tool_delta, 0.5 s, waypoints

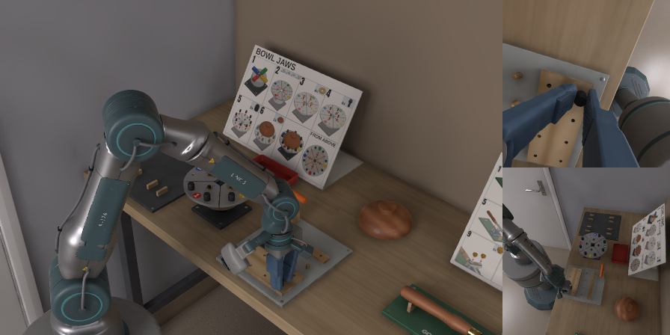R 54 1173 1154, 1 100 0, -71 1 -70, 16. Base. Camera 1202, 0 59 81, 100 1 0

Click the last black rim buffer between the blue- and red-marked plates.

R448489453500500500484 B500500500
